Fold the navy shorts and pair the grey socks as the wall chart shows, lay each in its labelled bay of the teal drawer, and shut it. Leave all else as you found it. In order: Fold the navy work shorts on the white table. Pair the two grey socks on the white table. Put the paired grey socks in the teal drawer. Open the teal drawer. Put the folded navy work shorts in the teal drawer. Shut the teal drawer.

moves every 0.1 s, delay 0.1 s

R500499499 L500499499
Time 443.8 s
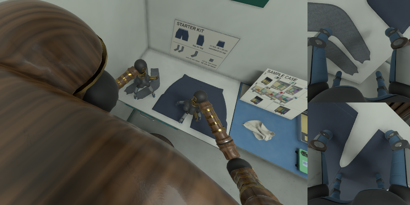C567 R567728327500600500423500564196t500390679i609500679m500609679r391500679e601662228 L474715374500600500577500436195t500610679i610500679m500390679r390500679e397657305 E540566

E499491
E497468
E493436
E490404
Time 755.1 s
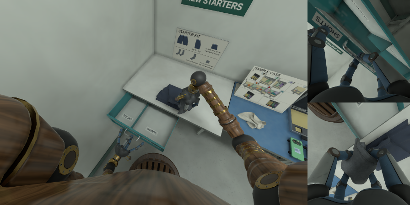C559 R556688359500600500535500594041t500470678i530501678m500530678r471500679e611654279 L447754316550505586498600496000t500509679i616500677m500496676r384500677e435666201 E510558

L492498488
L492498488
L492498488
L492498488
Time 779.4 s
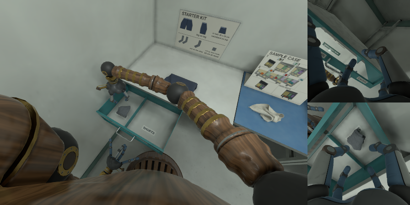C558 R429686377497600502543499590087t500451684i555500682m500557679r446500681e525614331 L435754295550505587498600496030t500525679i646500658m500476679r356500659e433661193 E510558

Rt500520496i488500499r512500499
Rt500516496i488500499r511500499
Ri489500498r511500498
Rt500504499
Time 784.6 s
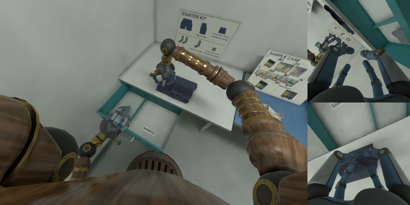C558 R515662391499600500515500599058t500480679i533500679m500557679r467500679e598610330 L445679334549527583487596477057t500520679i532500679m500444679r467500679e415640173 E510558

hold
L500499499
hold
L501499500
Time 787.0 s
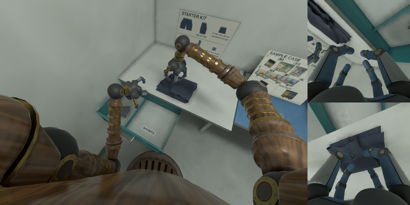C559 R536664402501600500507500600058t500480679i533500679m500557679r467500679e606607327 L473670383535573559463569437057t500520679i532500679m500444679r467500679e436680254 E510558

R508501506500499500500 L516496524492500505500
R507501506500499500500 L515497524491500505500
R507501506500499500500 L515497524491500505500
R507502506 L516497524492500505500
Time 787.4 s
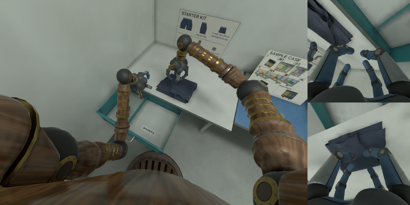C559 R539665405500600499506501600058t500480679i533500679m500557679r467500679e606606327 L479669394529582549458557429057t500520679i532500679m500444679r467500679e444677277 E510558

R507502507500499500500 L516498524492499505500
R506503507 L515498524491499505500
R506503507500499500500e497496503 L515499524491499505500
R507504506e497495504 L515500524491498505500
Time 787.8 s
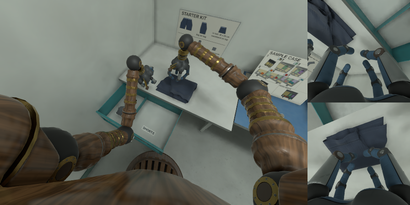C559 R542666408500600499504501600058t500480679i533500679m500557679r467500679e606606327 L486669404522590537455543422057t500520679i532500679m500444679r467500679e452671296 E510558

R507504506 L516501524491498505500
R506504507500499500500 L516501524491498505500
R506504507 L515501524491498505500
R506505507499499500500 L515502524491498505500
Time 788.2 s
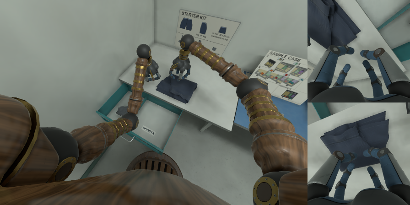C559 R545669412500600498503502600058t500480679i533500679m500557679r467500679e605604328 L493670415514596523455527415057t500520679i532500679m500444679r467500679e459661312 E510558

R506505507 L515503523492498504500
R506505507 L515504523492498504500
R505506507500499500500 L515504524492498505500
R505506507 L515504524492498505500
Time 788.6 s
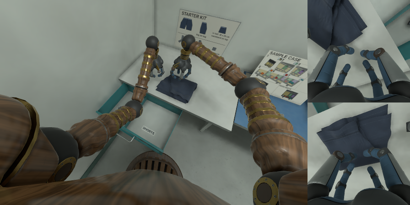C559 R548671415500600497502503600058t500480679i533500679m500557679r467500679e604604328 L499672425506599509456511411057t500520679i532500679m500444679r467500679e466648327 E510558

R504505506 L513504520493498504500
R504504505500499499500 L510503516495499502500
R502503503 L507502511496499501500
R501501502 L505501508498499501500
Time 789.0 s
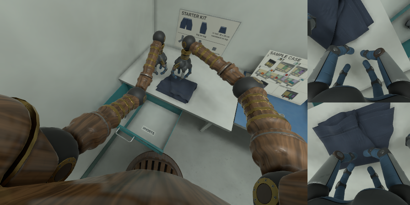C559 R550674418500600496501504600058t500480679i533500679m500557679r467500679e601604329 L504674433500600499458499409057t500520679i532500679m500444679r467500679e471633339 E510558

R500500500
L500499500500500500500
L499499499
hold
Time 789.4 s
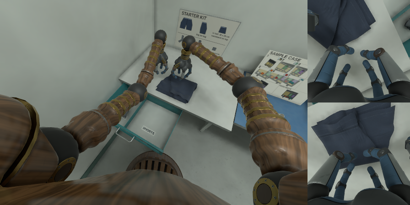C559 R550675419501600496501504600058t500480679i533500679m500557679r467500679e601604329 L506675435499600496459496409057t500520679i532500679m500444679r467500679e473628342 E510558

hold
hold
R498499499
L498498498
hold
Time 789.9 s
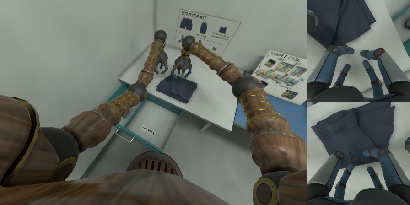C559 R550675419501600496501504600058t500480679i533500679m500557679r467500679e601604329 L506675435499600496459496409057t500520679i532500679m500444679r467500679e472628342 E510558

L499499499
hold
hold
B500500495
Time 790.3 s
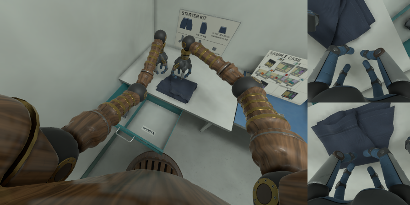C559 R550675419501600496501504600058t500480679i533500679m500557679r467500679e601604330 L506675435499600496459496409057t500520679i532500679m500444679r467500679e472629342 E510558

B500500481
B500500464
B500500455
B500500459
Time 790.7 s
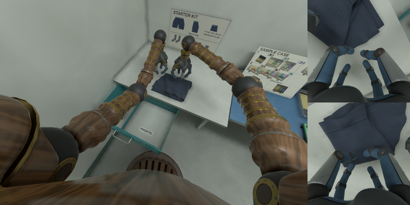C559 R550675418501600496501504600058t500480679i533500679m500557679r467500679e601604329 L506675435500600496459496409057t500520679i532500679m500444679r467500679e473629341 E510558

B500500474
hold
hold
hold
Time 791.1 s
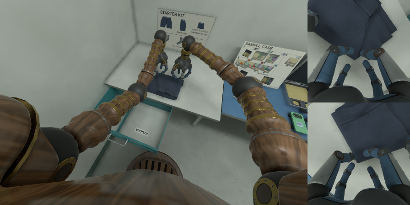C559 R549675419500600496500504600058t500480679i533500679m500557679r467500679e600604330 L505675435498600496459496409057t500520679i532500679m500444679r467500679e472628342 E510558

R500499499500500500500
hold
hold
hold
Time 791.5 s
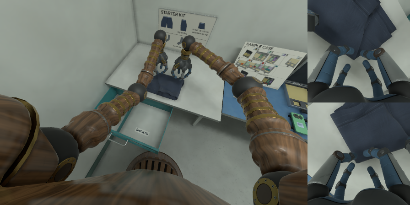C559 R550675419500600496500504600058t500480679i533500679m500557679r467500679e601604329 L506675435499600496459496409057t500520679i532500679m500444679r467500679e473629342 E510558

hold
hold
R499500500 L500500500
R500502502 L502501501
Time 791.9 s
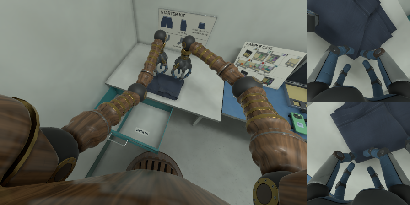C559 R550675419500600496500504600058t500480679i533500679m500557679r467500679e601604329 L506675435499600496459496409057t500520679i532500679m500444679r467500679e472629342 E510558

R500503504499500500500 L503503503499500500500
R499504505 L503505504
R499506507499500500500 L504507505499500501500
R499508507499500500500 L505507506
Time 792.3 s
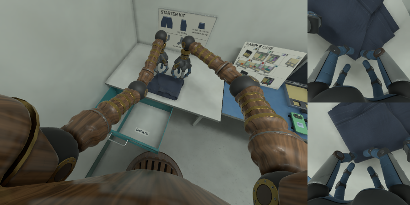C559 R550677421500600495500505600058t500480679i533500679m500557679r467500679e598604331 L507677437498600494459494409057t500520679i532500679m500444679r467500679e473626343 E510558

R499509506499500500500 L505508505499500501500
R500510505499500500500 L504509504
R499510504499500500500 L503509503500500500500
R499510503 L502509502499500500500
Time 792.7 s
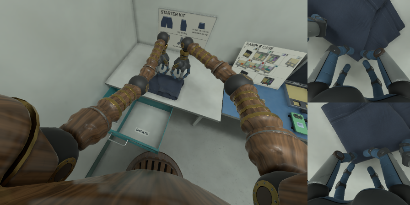C559 R550681424500600492500508600058t500480679i533500679m500557679r467500679e592604333 L509681440497600493459492409057t500520679i532500679m500444679r467500679e475619346 E510558

R499510502499500500500 L501510501
R500510501 L500510500500500500500
R499511500 L500512499
R500511500 L500511499500500500500
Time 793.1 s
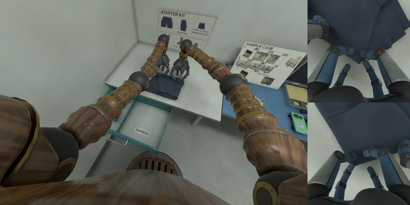C559 R550687425500600491501509600058t500480679i533500679m500557679r467500679e588605334 L510687441496600491459490409057t500520679i532500679m500444679r467500679e476614349 E510558

R500510500500500499500 L500509498
R500508499 L499507498500500500500
R499506499500500500500 L499506497
R500505499 L499503497
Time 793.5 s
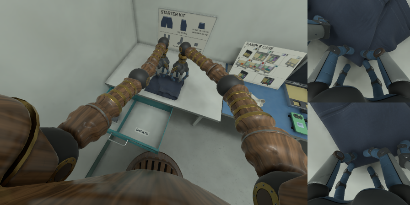C559 R550691426500600490501510600058t500480679i533500679m500557679r468500678e585606334 L511691442496599490459490409057t500520679i532500679m500444679r467500679e476611350 E510558

L499501497
hold
hold
hold
hold
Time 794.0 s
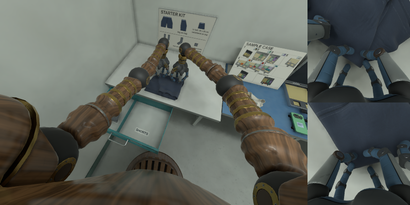C559 R550692426500600490501510600058t500480679i533500679m500557679r469500678e584607335 L511692442496599491459490409057t500520679i532500679m500444679r467500679e476610351 E510558

hold
R499500498 L498499496
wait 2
R500500498 L499499496
R500501498
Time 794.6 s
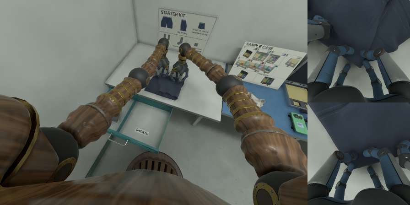C559 R550692426500600490501510600058t500480679i533500679m500557679r469500678e584607334 L511693442496599491459490409057t500520679i532500679m500444679r467500679e476610351 E510558

hold
L498499497
L498500497
hold
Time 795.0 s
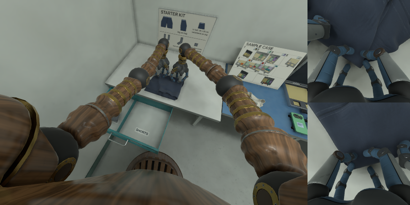C559 R550693426500600490501510600058t500480679i533500679m500557679r469500678e584607334 L511693442496599491459490409057t500520679i532500679m500444679r467500679e476610351 E510558

R500501498
hold
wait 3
L498499496
L498500496
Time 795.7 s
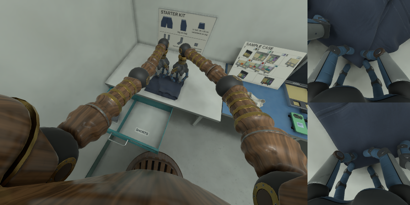C559 R550693426500600490501510600058t500480679i533500679m500557679r469500678e584607334 L511693442496599491459490409057t500520679i532500679m500444679r467500679e476610351 E510558

R499501499
L499500496
hold
R500501498 L498500496
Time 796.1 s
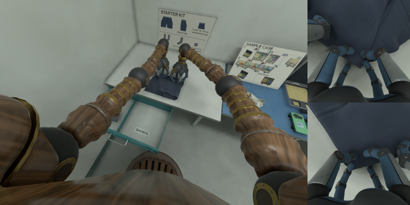C559 R550693426500600490501510600058t500480679i532500679m500557679r469500678e584607335 L511694442496599490459490409057t500520679i532500679m500444679r467500679e476609351 E510558

hold
L498500496
hold
L499500496
R500501498
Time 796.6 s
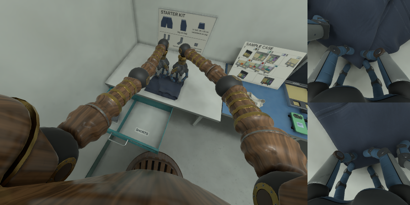C559 R550693426500600490501510600058t500480679i532500679m500557679r469500678e584607335 L511694442496599491459490409057t500520679i532500678m500444679r467500679e476610351 E510558

L498500496
hold
L498501496
hold
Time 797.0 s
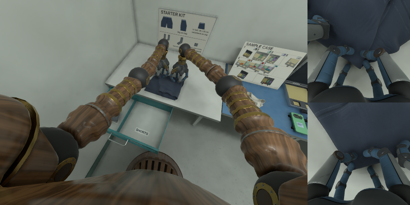C559 R550693426500600490501510600058t500480679i532500679m500557679r469500678e584607335 L511694442496599490459490409057t500520678i532500678m500444679r467500679e476610351 E510558

L498500496500500501500
hold
hold
hold
